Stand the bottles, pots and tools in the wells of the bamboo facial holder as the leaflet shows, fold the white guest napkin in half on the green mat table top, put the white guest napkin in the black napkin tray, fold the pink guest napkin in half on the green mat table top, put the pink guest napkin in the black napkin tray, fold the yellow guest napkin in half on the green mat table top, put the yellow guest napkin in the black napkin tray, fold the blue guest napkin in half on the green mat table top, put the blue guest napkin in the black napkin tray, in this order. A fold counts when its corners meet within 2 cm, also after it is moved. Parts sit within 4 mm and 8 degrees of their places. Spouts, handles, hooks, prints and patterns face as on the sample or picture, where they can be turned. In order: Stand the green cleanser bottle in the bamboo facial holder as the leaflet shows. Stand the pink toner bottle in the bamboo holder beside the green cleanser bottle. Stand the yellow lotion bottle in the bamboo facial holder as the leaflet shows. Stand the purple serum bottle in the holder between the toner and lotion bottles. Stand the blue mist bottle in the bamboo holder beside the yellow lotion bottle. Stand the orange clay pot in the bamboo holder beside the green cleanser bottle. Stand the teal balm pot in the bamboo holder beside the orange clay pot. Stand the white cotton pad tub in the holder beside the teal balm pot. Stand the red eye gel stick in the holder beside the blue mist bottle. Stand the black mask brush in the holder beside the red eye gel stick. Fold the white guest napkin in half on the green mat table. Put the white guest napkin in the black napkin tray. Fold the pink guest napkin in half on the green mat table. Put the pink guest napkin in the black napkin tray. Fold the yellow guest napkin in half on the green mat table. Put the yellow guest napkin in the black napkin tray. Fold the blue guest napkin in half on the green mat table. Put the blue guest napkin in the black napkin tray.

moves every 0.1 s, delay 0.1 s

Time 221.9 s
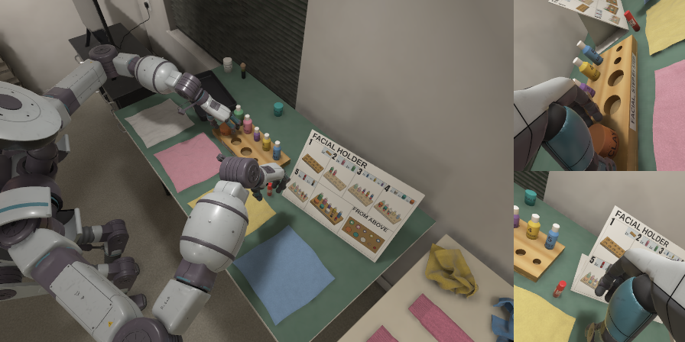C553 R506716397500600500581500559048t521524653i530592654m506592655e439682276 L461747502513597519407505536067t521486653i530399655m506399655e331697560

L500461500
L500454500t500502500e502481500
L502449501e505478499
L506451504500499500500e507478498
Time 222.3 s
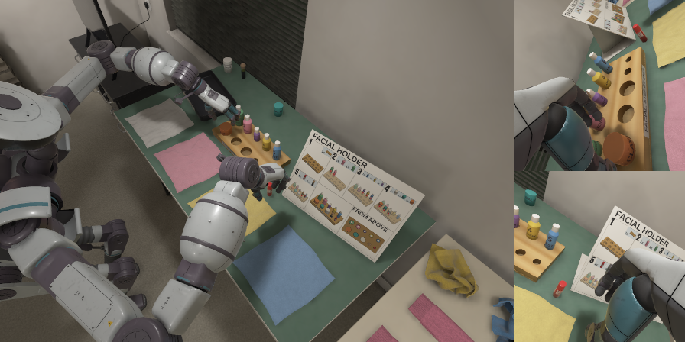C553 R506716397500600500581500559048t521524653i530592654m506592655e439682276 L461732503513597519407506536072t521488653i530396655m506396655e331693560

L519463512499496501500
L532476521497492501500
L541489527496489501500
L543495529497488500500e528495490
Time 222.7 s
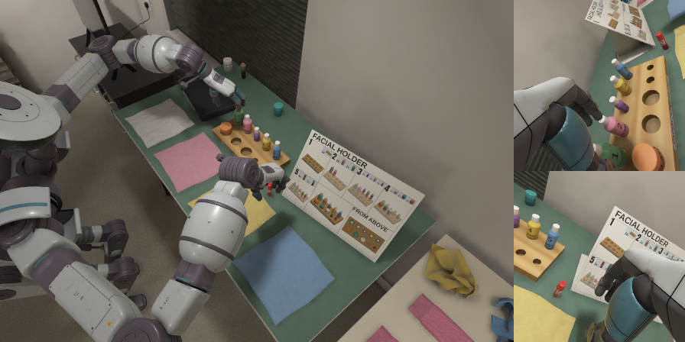C553 R505716397500600500581500559048t521524653i530592654m506592655e439681276 L470718508511598517405505529072t521488653i530396655m506396655e337686558

L543498529497488500500
L543497529497488500500
L543498529497488500500
L544500529498487499500e534497484
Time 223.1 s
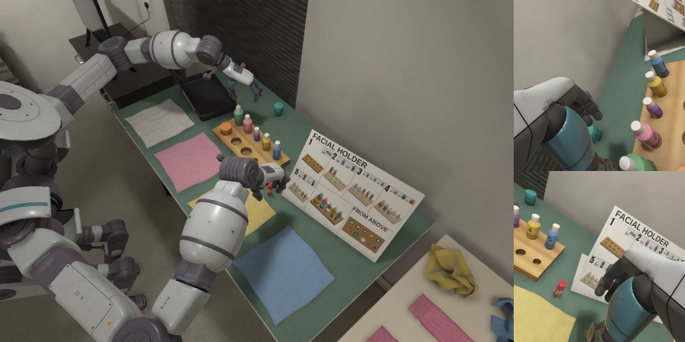C553 R505716397500600500581500559048t521524653i530592654m506592655e439681276 L487717519507599513401505513072t521488653i530396655m506396655e350685553

L544504529498487499500e532497483
L544508528498488499500e536499480
L543513526498488500500e535503478
L542520524498488500500e535506476
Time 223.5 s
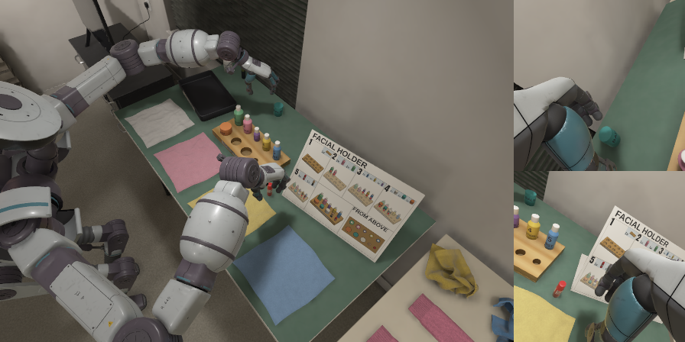C553 R506716397500600500581500559048t521524653i530592654m506592655e439681276 L507719532504600509400504493072t521488653i530396655m506396655e368684543

L540527523498487500500e537509474
L538529521498488499500e533509474
L529535515499491499500
L519536510500495499500
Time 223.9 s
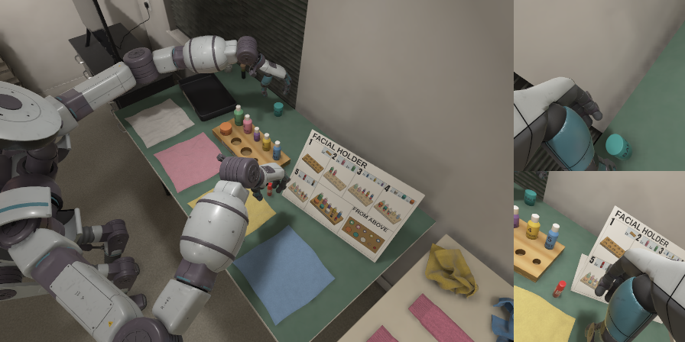C553 R506716397500600500581500559048t521524653i530592654m506592655e439682276 L522730539501600505403503478072t521488653i530396655m506396655e381688532

L510531505
L503524502
L500513501
hold
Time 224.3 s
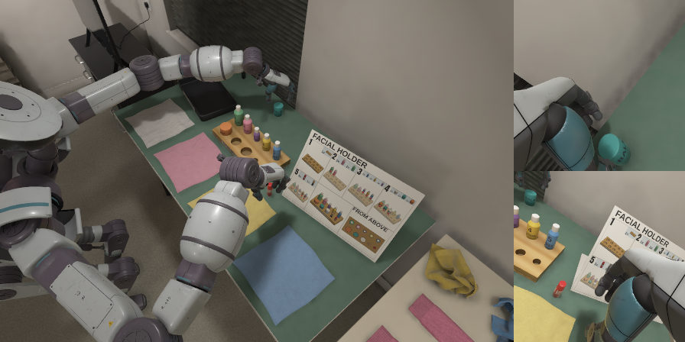C553 R506716397500600500581500559048t521524653i530592654m506592655e439682276 L524740540502600506403503476072t521488653i530396655m506396655e384693530

L500501500
hold
hold
hold
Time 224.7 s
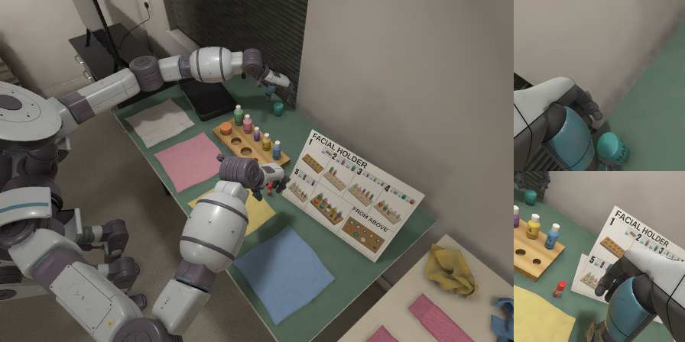C553 R506716397500600500581500559048t521524653i530592654m506592655e439682276 L524741540502600506403504476072t521488653i530396655m506396655e383693530

L500507500
L501514500
L501519500
L501518500e499504500
L500516500e499504500
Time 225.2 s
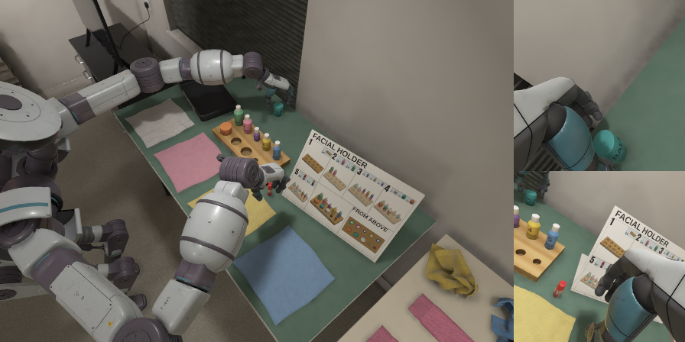C553 R506716397500600500581500559048t521524653i530592654m506592655e439682276 L525746540502600506403504476072t521488653i530396655m506396655e383696530

L499512500
L499507500
hold
hold
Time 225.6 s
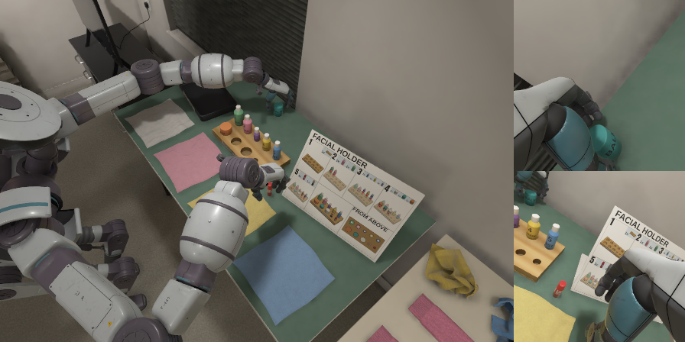C553 R506716397500600500581500559048t521524653i530592654m506592655e439682276 L524750540502600506403504476072t521488653i530396655m506396655e383698530

hold
Lt500497500i500503500m500504500
Lt500495500i500504500m500505500
Li500505500m500505500
Lt500496500i500505500m500505500
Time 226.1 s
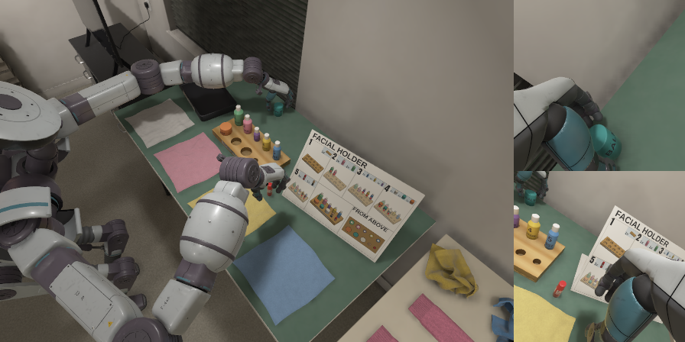C553 R506716397500600500581500559048t521524653i530592654m506592655e439682276 L524750540502600506403504476064t521485654i530400655m506400655e383698530

Lt500496500i500505500m500505500
Li500505500m500505500
Lt500496500i500505500m500505500
Lt500496500i500506500m500505500
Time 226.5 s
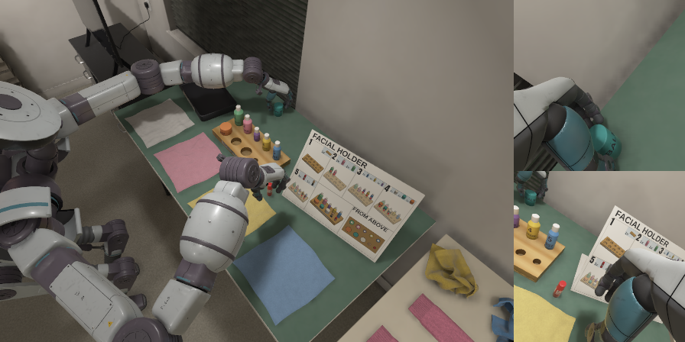C553 R506716397500600500581500559048t521524653i530592654m506592655e439682276 L524750540502600506403504476056t522481654i530405655m506405655e383698530

Lt500496500i500506500m500505500
Lt500496500i500506500m500505500
Lt500495500i500506500m500505500
Lt500495500i500506500m500505500
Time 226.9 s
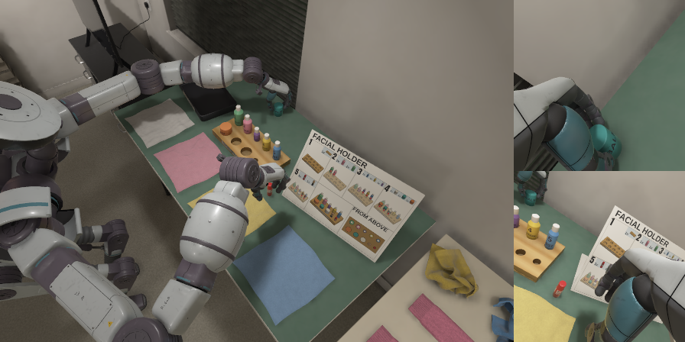C553 R506716397500600500581500559048t521524653i530592654m506592655e439682276 L524750540502600506403504476045t522477654i530412655m506412655e383698530

Lt500495500i500501500m500505500
Lt500497499i500503499m500501499
Lt500492498i500506498m500502499
Lt501487498i500509498m500503499
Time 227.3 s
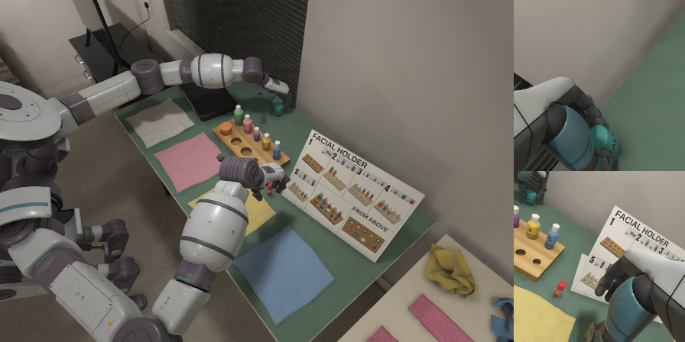C553 R506716397500600500581500559048t521524653i530592654m506592655e439682276 L524750540502600506403504476040t522475653i530415655m506414654e383698530

Lt500489498i500507498m500503499
Lt501489498i499507499
Li499508499m500504499
hold
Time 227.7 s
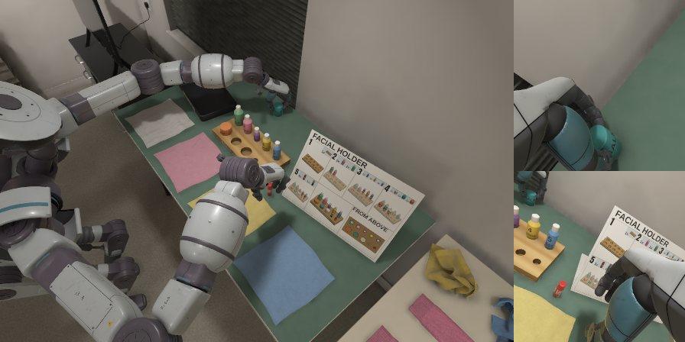C553 R506716397500600500581500559048t521524653i530592654m506592655e439682276 L524750540502600506403504476039t521473653i530415655m506414654e383698530

Lt501489498
L500494500t501488498i500508498
L500483500
L500467500t501487498i500509498
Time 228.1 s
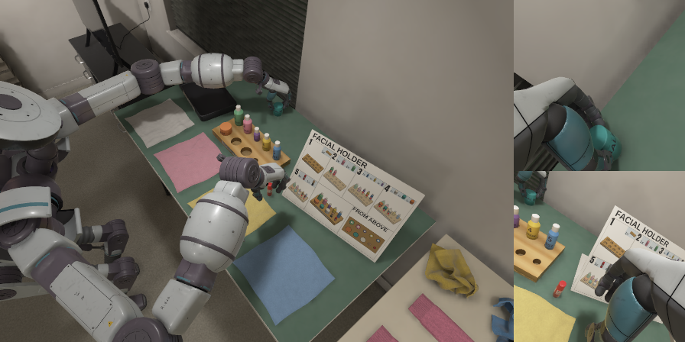C553 R506716397500600500581500559048t521524653i530592654m506592655e439682276 L524749540502600506403504476038t521474653i530415655m505415655e383697530

L500454500t501486498m501504499
L498448498t501485497i500510497e502475499
L496447495e497472501
L488455487500504500500m500505498
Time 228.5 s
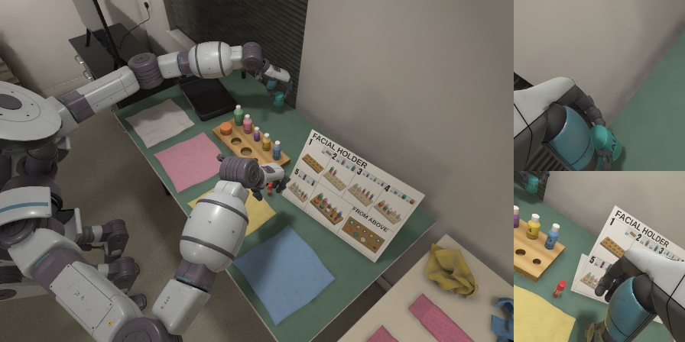C553 R506716397500600500581500559048t521524653i530592654m506592655e439681276 L524728540503600506403504476038t521473653i530415655m506414655e383687531

L477467476500509500500
L468477468500513500500
L464482464499514501500e470497523
L464484463499515501500e473496520
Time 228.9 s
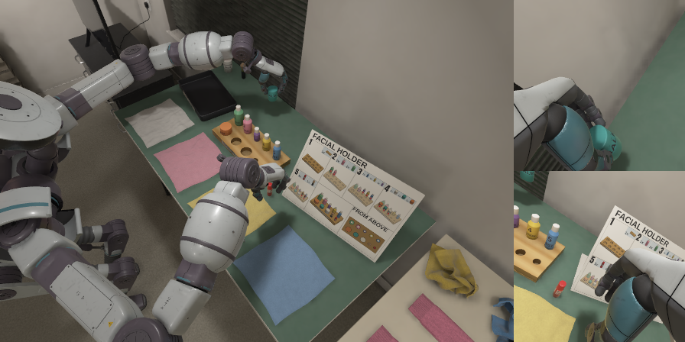C553 R506716397500600500581500559048t521524653i530592654m506592655e439682276 L512717528504600506400504491038t521474653i530416654m506415654e373684539

L465485462499515501500e475497517
L464488462499515501500e475500516
L464490461499515501500e477501514
L463494461499514501500e478502513
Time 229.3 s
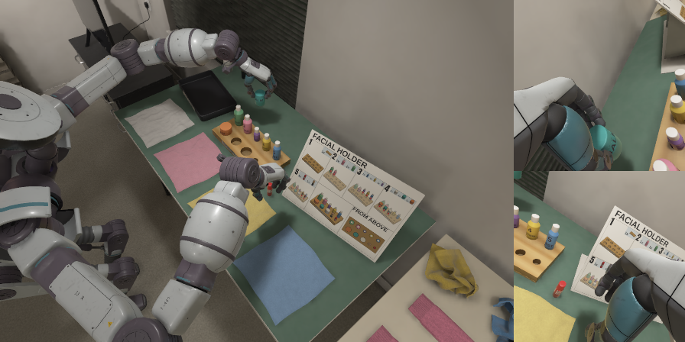C553 R506716397500600500581500559048t521524653i530592654m506592655e439681276 L500712515505600506401504509038t521474653i530416654m506415654e365683545

L464495461499514501500e481504511
L464498460499515501500e482504510
L464500460499515501500e483504509
L466505461499514501500e484504508
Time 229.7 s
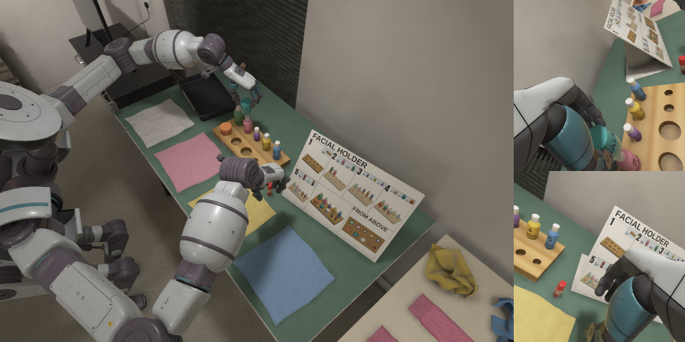C553 R506716397500600500581500559048t521524653i530592654m506592655e439682276 L483711498506600505405504531038t521474653i530416654m506415654e355685551

L468514465499512501500
L477528474499509501500
L488542487
L497549496
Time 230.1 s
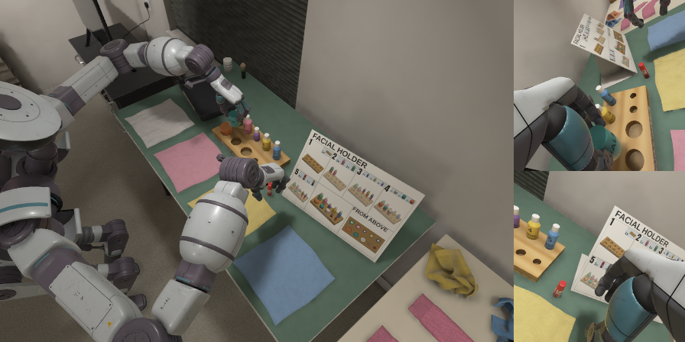C553 R505716397500600500581500559048t521524653i530592654m506592655e439682276 L473718488506600504410504542038t521474653i530416654m506415654e351688553

L500549499e495520502
L501540500e497515501
L500530500e497511501
L500518500
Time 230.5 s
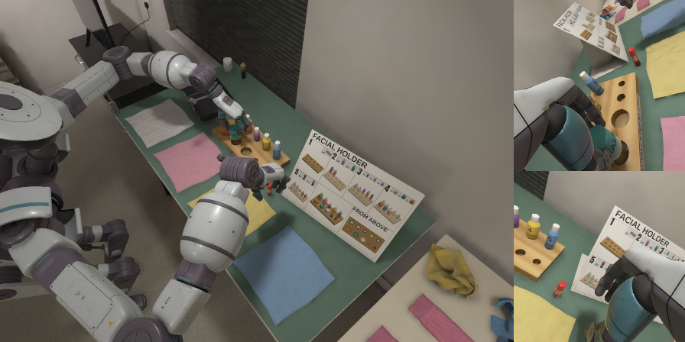C553 R506716397500600500581500559048t521524653i530592654m506592655e439682276 L473736487505600503410503543038t521474653i530416654m506415654e349696554

L500508500
hold
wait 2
L500501500
L500503500500499500500t502485497i499509498
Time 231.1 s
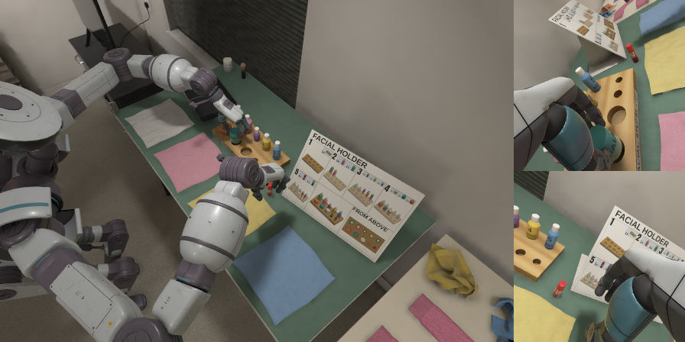C553 R506716397500600500581500559048t521524653i530592654m506592655e439682276 L473739487505600503410504543038t521474653i530416654m506415654e349698554

L500505501500498500500
L500505501500498500500
L500504500
L500502500
